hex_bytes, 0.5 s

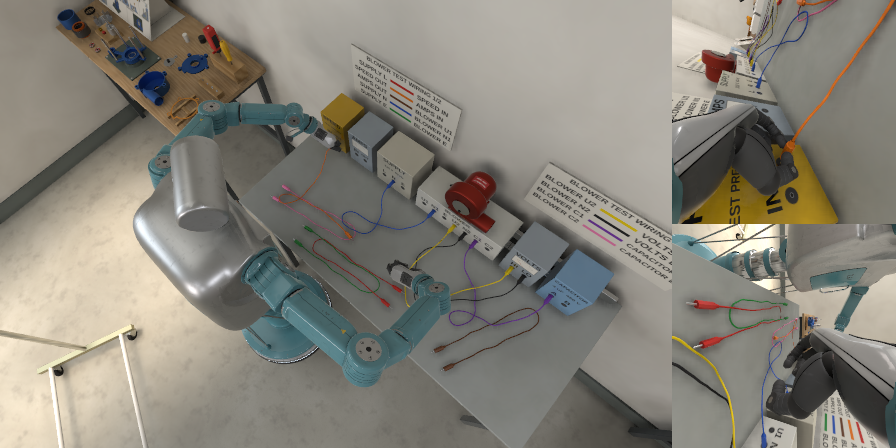R 95 1220 395, 21 77 61, -94 0 33, 13, tips 17 27 106, 18 66 108, 7 44 74. L -142 1304 933, 30 89 34, -76 0 65, 2, tips 17 -34 107, 19 -57 108, 6 -45 63. Base. Camera 1358, -10 91 41, 99 11 0

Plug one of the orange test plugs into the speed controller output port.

800800800800800800DD48008008008008008008008008007C280681D8157F181CFF880B7FE7F3800800800800800800800800800
